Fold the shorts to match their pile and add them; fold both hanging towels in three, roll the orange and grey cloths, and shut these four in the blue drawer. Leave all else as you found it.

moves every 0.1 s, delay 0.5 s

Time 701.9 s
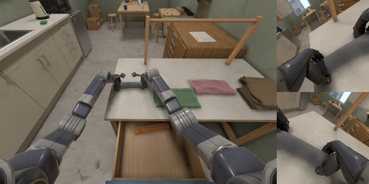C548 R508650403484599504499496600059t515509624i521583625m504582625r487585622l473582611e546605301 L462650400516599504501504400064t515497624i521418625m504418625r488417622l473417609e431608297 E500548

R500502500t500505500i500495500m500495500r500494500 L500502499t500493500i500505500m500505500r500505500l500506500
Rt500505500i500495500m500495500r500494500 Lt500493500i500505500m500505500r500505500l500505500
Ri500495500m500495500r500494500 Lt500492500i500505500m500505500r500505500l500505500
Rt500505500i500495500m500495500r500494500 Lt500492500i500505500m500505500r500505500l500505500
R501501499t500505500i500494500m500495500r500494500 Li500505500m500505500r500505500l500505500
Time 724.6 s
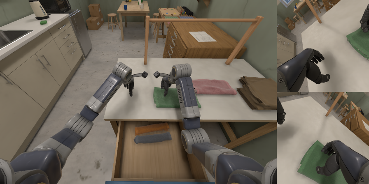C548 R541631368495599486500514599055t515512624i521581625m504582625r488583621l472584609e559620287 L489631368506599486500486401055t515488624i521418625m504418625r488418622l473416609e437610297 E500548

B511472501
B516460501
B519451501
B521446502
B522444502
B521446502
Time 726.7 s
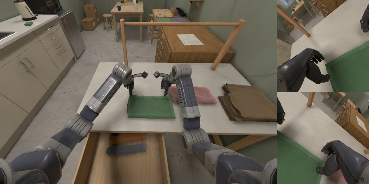C548 R541631369495599486500514599055t515512624i521581625m504582625r488583621l472584609e559620287 L489631368505599486500486401055t515488624i521418625m504418625r488418622l473416609e437610297 E500548

R502510501 L504510503
R501511500 L504511502
R501511500 L503511502
R501512500500501500500 L502512501499500500500
R500513500 L502513501
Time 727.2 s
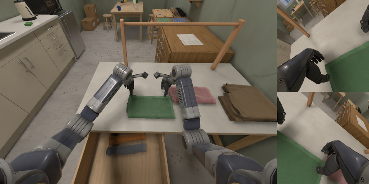C548 R542633369495599486500514599055t515512624i521581625m504582625r488583621l472584609e559620286 L490633369506599486500486401055t515488624i521418625m504418625r488418622l473416609e438610297 E500548

R500513500 L501513500
R500512500 L500512500
R500511499 L500511500
R500510499 L500510499
R500509499 L500509499
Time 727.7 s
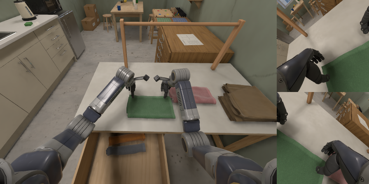C548 R542641370495599486501514599055t515512624i521581625m504582625r488583621l472584609e559622283 L491641371505599485500485401055t515488624i521418625m504418625r488418622l473416609e439611296 E500548

R500507499 L499508499
R499504499 L500504500
hold
L500499499
hold
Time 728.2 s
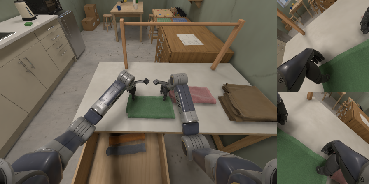C548 R542647370495599486501514599055t515512624i521581625m504582625r488583621l472584609e558624281 L491647371505599485500485401055t515488624i521418625m504418625r488418622l473416609e440613294 E500548

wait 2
R500500499
R500502498 L500501499
R500503498 L500503498
R500502499 L500503498
R500502499 L500503498
R499502498
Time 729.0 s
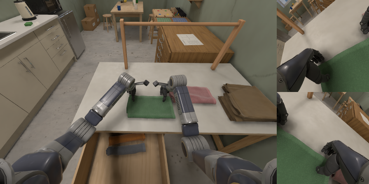C548 R542648370495599486501514599055t515512624i521581625m504582625r488583621l472584609e558624281 L491648371505599485500485401055t515488624i521418625m504418625r488418622l473416609e440614294 E500548

R499502498 L500502499
R500502499499500500500 L500503499
R500502499t501500500
hold
Rm500500501
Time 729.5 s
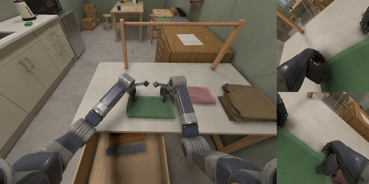C548 R542650370495599486501514599055t515512624i521581625m504582625r488583621l472584609e558625280 L492650371505599485500485401055t515488624i521418625m504418625r488418622l473416609e440614293 E500548

Lt499500500m500499501
Li501500500
Rt500505500i500495500m500495500r500495500l500495500 L500502498t500495500i500505500m500504501r500505500l500504500
R500502497 L500502497
R500502497498500500500t500505500i500495500r500495500l500495500 L500503497498501500500t500495500i500505500m500505500r500505500l500504500
R500501497t500505500i500495500m500496500r500495500l500495500 L500502497497500500500t500495500i500505500m500505500r500505500l500504500
R499501498497500500500i500496500m500496500r500495500l500495500 L500502497497500500500i500505500m500505500r500505500l500504500
R500501498497500500500t500504500i500496500m500496500r500495500l500495500 L499502497497500500500t500496500i500505500m500504500r500505500l500504500
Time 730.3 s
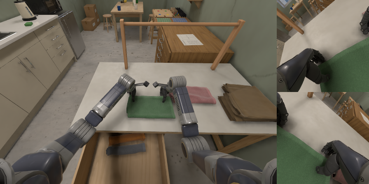C548 R542650370495599486501514599051t515513624i521579625m504580625r488580621l472582609e558624280 L492650371505599486500486401052t515487624i521421626m504420625r488420622l473418609e440614293 E500548

R500501498497500500500t500504500i500496500m500496501r500495500l500495500 L499502497497500500500t500496500i500505500m500504500r500505500l500504500
R500501497497500500500t500505500i500496500m500496501r500495500l500495500 L500502497497500500500t500495500i500505500m500504501r500505500l500504500
R500501497497500500500t500505500i500496500m500496500r500495500l500495500 L500502497496500500500t500495500i500505500m500504501r500505500l500504500
R500501498496500500500t500505500i500496500m500496500r500495500l500495500 L500502497496500500500t500495500i500505500m500504500r500505500l500504500
R500501498495500500500t500505500i500496500m500496500r500495500l500495500 L499502498495500500500t500494500i500505500m500505500r500505500l500504500
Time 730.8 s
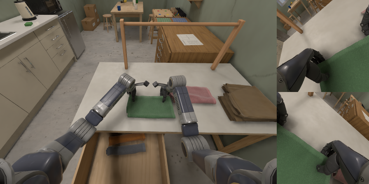C548 R542650369495598482501518598041t515517624i521573625m504574625r488573621l472575609e558624281 L492650371505598483500483402041t515483624i521427625m504427625r488427622l473424609e440614294 E500548

R500502498495500500500t500506500i500496501m500496501r500495500l500495500 L499503498495500500500t500494500i500505500m500505500r500505500l500505500
R500502498495500500500t500506499i500496500m500496500r500495500l500495500 L500503497494500500500t500494500i500505500r500505500l500505500
R500502498493500500500t500506499i500496500m500496500r500495500l501495500 L500503497493500500500t500493499i500505500m500504500r500505500l500505500
R500503498492500500500t500506500i500495500m500495500r500495500l501495500 L500503498492500500500t500493499i500505500m500504500r500505500l500505500
R500503498490500500500m500496500r500495500l500495500 L499503498490500500500t500493499i500505500m500504500r500505500l500505500
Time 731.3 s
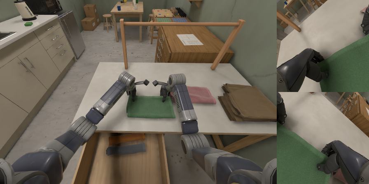C548 R542650368495597475500525597029t515523625i521566625m504567625r488565621l472566609e558622284 L492650370505597476500475403027t515477625i521436625m504434625r488435622l473430609e441612296 E500548

R500502498490500500500t500505500i500496500m500496500r500495500l500495500 L499503497490500500500t500494500i500505500m500504501r500505500l500506500
R500503497492500500500t500507499i500495500m500496500r500495500l500495500 L500503497492500501500t500494500i500505500m500504501r500505500l500506500
R500502496494500500500t500508499m500496500r500495500l500495500 L500503497494500501500t500498500i500506500m500504501r500506500l500506500
Rt500503499i500495500m500496500r500495500l500495500 L500503495t500498499i500501500m500505500r500506500l500506500
Ri501500500m500495500r500495500l500495500 Lm500506500r500506500l500506500
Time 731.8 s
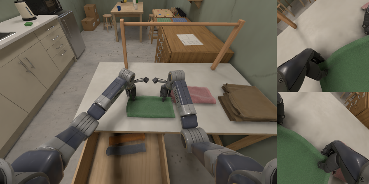C548 R542650368495593464500536593017t515528625i521559625m504560625r488558622l473560609e558618289 L492650369506593464500464407015t515472625i521442625m504440625r488442622l473437609e444608300 E500548

R500502497m500495500r500495500l500495500 Li500499499m500506499r500505499l500506500
Ri500501499m500494499r500496500 L499503497m500506499
R499502497m500494500 Lt501487497i500505498m500503498
Rm500493499 Lt502470490i499513495m501507496
R500502498t500506499m500498499r500501500l501502500 Lt505456481i499520491m501511494
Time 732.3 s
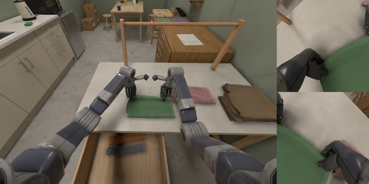C548 R542650367495590456500544590013t515528625i521556626m504556626r488551622l472552609e558615292 L492650368505590457500457410013t515474625i521446626m504446626r487450622l472446610e446605302 E500548

Rt502522494i500492498m501494496 Lt504456477i498521489m501512493
Rt504538485i499484494m501490494 Li499522489
Rt506547476i499478490m501486492 Lt505458476i499524488m502513493
Rt506545476r500499499l500499500 Lt505458477
Ri499481490m501485492 Lt505457476i498525488
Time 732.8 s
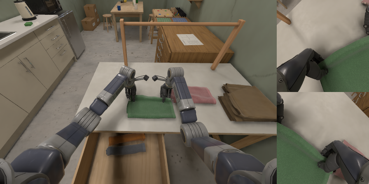C548 R542650366495590456500544590012t515527625i521556625m504551627r488547622l472549609e558616292 L492651368505590456500456410003t517467624i520448625m504450625r487453621l472450610e446605301 E500548

Ri500481490r500498500 Lm501513493
Rt506542477i499480490m498484492l500499500 Lm501514493
Rt507542477i499479490m503484492 L499502499500500500500t504456476i497525487
hold
Rt507543476m502483491 Li497525487
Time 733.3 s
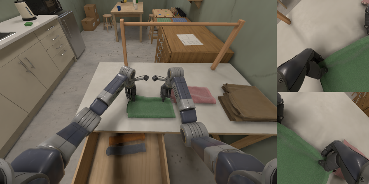C548 R542650366495590456500544590003t515535624i520552624m507553626r487548621l473550609e558615292 L492651368505590456500456410002t517466624i521448625m504451625r487453621l472450610e446605302 E500548

Ri499478489 Lt504455475m501514492
R501501499 Li497525487
R501499498501500500500 L499499498501500500500t504454475
R500497497503500500500m501483491 L499496497502500500500
R501494497504500500500 L499494496503500500500i497526487
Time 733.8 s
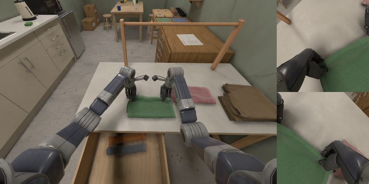C548 R542650367495590456500544590002t514535624i520552625m502551627r487547622l473549609e558615292 L492651368505590456500456410002t517467624i522449625m504451626r487453621l472450610e446605302 E500548

R501491496504500500500 L499491496504500500500
R501490496504500500500i498477488 L499490496505500500500i497527486
R501490496504500500500t506543475 L498490496505500500500t504454474
R500490497504500500500 L499490496504500500500
R500490497504500499500 L499489497504500500500
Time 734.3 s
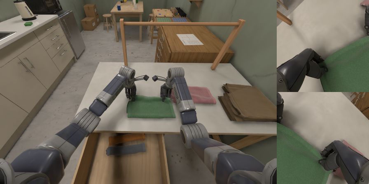C548 R542649366495591459500541591001t515536624i520553625m503551627r487547622l473549609e558617290 L492649367505591459500459409001t517466625i521448626m505451626r487453621l472450610e445607300 E500548

R501490497504500499500 L499490497504500500500
R501491497504500500500 L499491497504500500500
R500492497504500500500t506543476 L499492497504500500500
R500493497503500500500 L499493497503500500500
Ri497476488 L499495498
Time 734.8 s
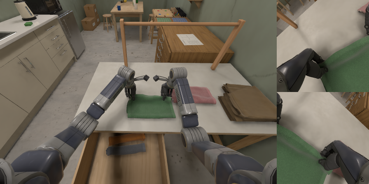C548 R542644365495594467500533594001t515536624i522553625m503551627r487547622l473549609e558619288 L492644366506594467500467406001t517466625i521449626m505451626r487453621l472450610e442609298 E500548

hold
Rt506543475
R501499499i498475487
hold
hold
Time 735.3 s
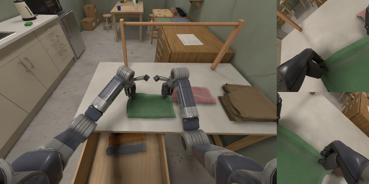C548 R542641364495596472501528596001t515537624i522554626m503552628r487547622l473549609e558621286 L491640365506596472500472404001t517466625i521449626m505451626r487453621l472450610e441611297 E500548

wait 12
R500495497501500500500 L499496497501500500500
R500491495503500500500 L499492494503500500500
R501489493503500500500 L500489493503500501500
R501488492503500500500 L500488492503500501500
R501487491504500500500 L500487491504501500500
R501487490504500500500 L499487490504501500500
